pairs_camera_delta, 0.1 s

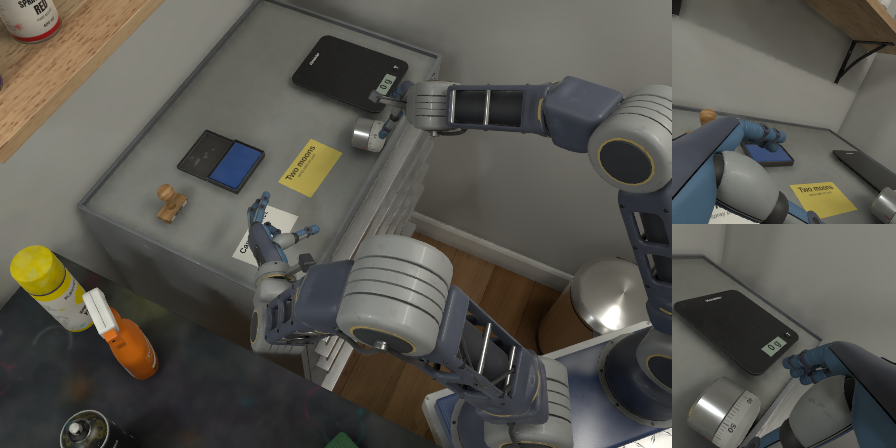R 104 -209 1147, -40 36 84, 30 -82 49, 81, tips 13 -10 103, 18 88 105, 3 89 105, -11 90 102. L -79 -16 1010, 48 -57 67, 84 51 -18, 81, tips 13 11 103, 20 -89 104, 5 -89 105, -9 -34 55. Camera 974, 0 -52 -85

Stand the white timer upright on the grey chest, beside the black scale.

R: position x=-8 y=+8 z=+16 thumb thumb_x=+0 thumb_y=+0 thumb_z=+0 index index_x=+0 index_y=+0 index_z=+0 middle middle_x=+0 middle_y=+0 middle_z=+0 ring ring_x=+0 ring_y=-1 ring_z=+0 | L: position x=+0 y=+0 z=+0 thumb thumb_x=+0 thumb_y=+0 thumb_z=+0 index index_x=+0 index_y=+0 index_z=+0 middle middle_x=+0 middle_y=+0 middle_z=+0 ring ring_x=+0 ring_y=+0 ring_z=+0
